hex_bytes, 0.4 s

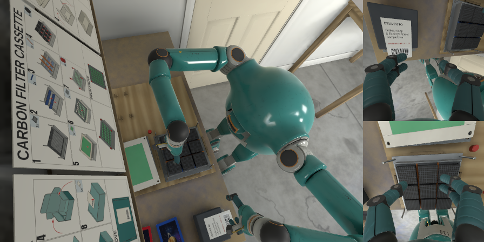R 62 887 254, -1 100 -1, -30 1 95, 67, tips 0 -42 146, 12 42 147, -12 41 147. L 277 818 27, -13 94 30, -28 -33 90, 67, tips 0 43 145, 12 -42 147, -12 -42 147. Base. Camera 1004, 10 91 41, 99 -11 0

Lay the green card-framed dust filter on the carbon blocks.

9929037F89C17FA7E5782800800800800800800800800800A1B8D98E271C8097E1777800800800800800800800800800800800800
